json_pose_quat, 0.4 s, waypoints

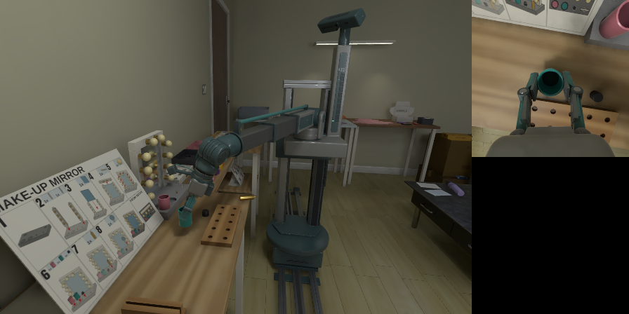R 916 -464 79, 8 -42 -91, -98 -21 1, 40. Base. Camera 1605 -189 492, -94 -15 -29, -16 99 1
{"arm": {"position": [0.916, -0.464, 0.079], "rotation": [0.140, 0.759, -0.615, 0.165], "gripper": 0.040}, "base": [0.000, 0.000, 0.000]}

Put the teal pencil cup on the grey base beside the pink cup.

{"arm": {"position": [0.781, -0.536, 0.099], "rotation": [0.153, 0.699, -0.682, 0.153], "gripper": 0.036}}
